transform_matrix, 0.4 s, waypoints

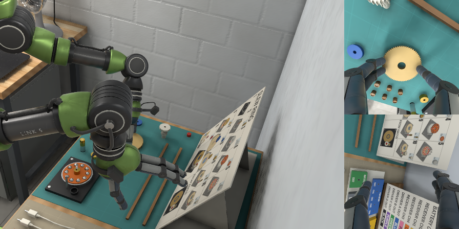R 640 -47 234, 59 19 -78, 75 23 62, 126, tips 0 -75 146, 12 74 147, -12 74 147. L 482 312 24, 0 0 -100, 26 -97 0, 65, tips 0 40 145, 12 -42 146, -12 -42 146. Camera 736 -550 854, -11 77 -62, 97 23 11
right matrix: -0.303 0.746 0.593 0.640 0.953 0.234 0.191 -0.047 0.004 0.623 -0.782 0.234; gripper: 0.126; thumb: 0.000 -0.075 0.146; index: 0.012 0.074 0.147; middle: -0.012 0.074 0.147
left matrix: 0.966 0.259 0.003 0.482 0.259 -0.966 -0.002 0.312 0.002 0.002 -1.000 0.024; gripper: 0.065; thumb: 0.000 0.040 0.145; index: 0.012 -0.042 0.146; middle: -0.012 -0.042 0.146

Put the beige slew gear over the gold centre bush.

right matrix: -0.303 0.746 0.593 0.639 0.953 0.234 0.191 -0.047 0.004 0.623 -0.782 0.234
left matrix: 0.966 0.259 0.004 0.466 0.259 -0.966 -0.003 0.279 0.003 0.004 -1.000 0.085; gripper: 0.050; thumb: 0.000 0.031 0.144; index: 0.012 -0.032 0.146; middle: -0.012 -0.033 0.146
